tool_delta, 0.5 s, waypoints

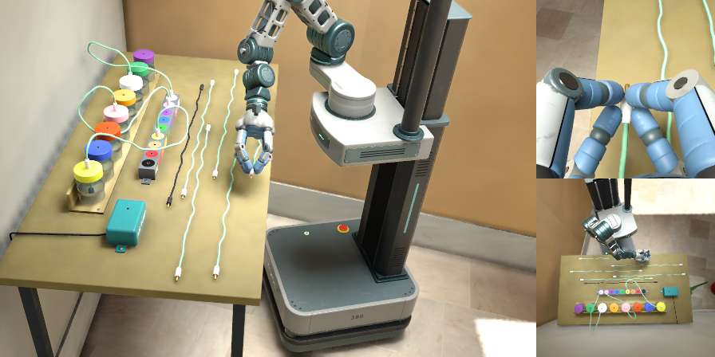R 19 961 1293, -2 61 -79, -70 56 45, 16, tips 0 -16 155, 13 0 154, 0 20 156, -17 0 156. Base. Camera 1049, 4 61 79, 100 -6 0

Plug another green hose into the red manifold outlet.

R552549460473491446485t500499500i500500500m500494497r505500498 B500500500
